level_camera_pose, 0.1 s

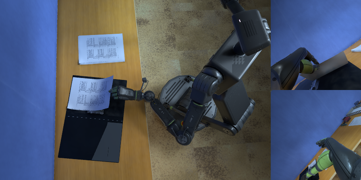R 313 901 859, -64 10 -76, -77 1 64, 96, tips 15 -12 123, 21 106 124, 4 106 125, -13 107 122, -28 104 102. L -69 1260 399, -80 59 7, 59 81 -6, 0, tips 15 -42 125, 18 -52 126, 6 -45 63, -10 -43 56, -22 -41 51. Camera 2112, 5 95 31, 100 -6 0
R578725465436510424423501564096t500500500i500500500m500500500r500500500l500500500 L483815350420559507559581494000t500500500i500500500m500500500r500500500l500500500

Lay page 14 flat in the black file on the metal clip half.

L488822350420559507559581493000t502483494i502516493l500500501
